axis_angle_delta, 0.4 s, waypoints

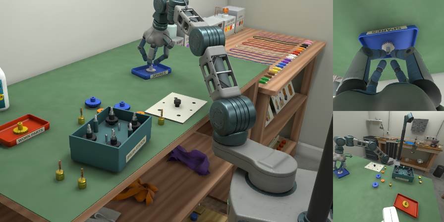R 593 -465 1118, 25 -21 -95, 97 9 23, 23, tips 0 -21 157, 20 0 158, 0 21 157, -21 0 157. Base. Camera 151 1064 1653, 21 -87 -44, -97 -25 5

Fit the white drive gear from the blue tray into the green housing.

position: -0.1 0.1 -2.4; rotation: 0.63 0.78 0.01 3.0; gripper: 2.3; thumb: 0.0 0.0 0.0; index: 0.0 0.0 0.0; middle: 0.0 0.0 0.0; ring: 0.0 0.0 0.0
base: 0.0 0.0 0.0
